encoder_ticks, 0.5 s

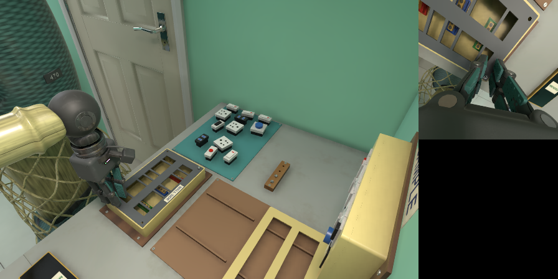R joints 91 62 83 132 -95 -85 68, 550 -223 841, 3 0 -100, 5 -100 0, 16. Torso joints 562. Camera 924 -485 1321, -31 70 -64, 93 37 -4
3087,2748,2996,3550,970,1080,2819,16,562

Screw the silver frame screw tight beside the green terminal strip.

3095,2739,2986,3560,983,1096,2160,16,563
